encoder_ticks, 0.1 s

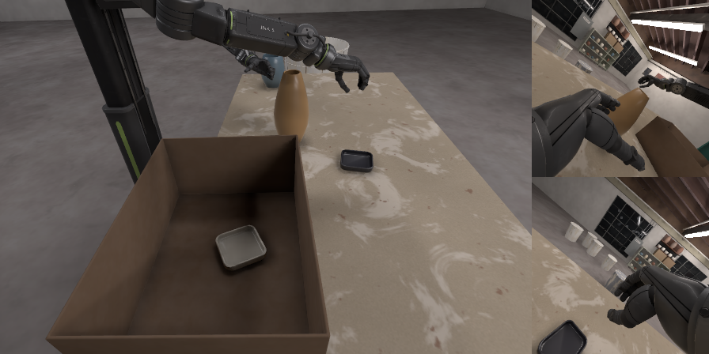R joints 58 35 -74 59 31 -20 49, 722 -245 269, 36 11 -93, 93 7 37, 23, tips 13 22 104, 17 57 106, 3 57 106, -11 58 102, -23 59 92. L joints 7 38 -46 84 -18 33 134, 421 73 215, -11 -99 -9, -99 11 2, 81, tips 13 10 103, 18 -89 104, 3 -89 105, -11 -90 102, -24 -88 86. Torso joints 899. Camera 543 -1051 572, -8 78 -62, 100 7 -4
2714,2452,1201,2721,2402,1820,2609,23,13,22,104,17,57,106,3,57,106,-11,58,102,-23,59,92,2129,2481,1527,3002,1838,2419,3572,81,13,10,103,18,-89,104,3,-89,105,-11,-90,102,-24,-88,86,899

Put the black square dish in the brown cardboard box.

2717,2452,1194,2720,2400,1821,2616,23,13,22,104,17,57,106,3,57,106,-11,58,102,-24,59,92,2128,2496,1526,3032,1839,2401,3584,81,13,10,103,18,-89,104,3,-89,105,-11,-90,102,-24,-88,86,889
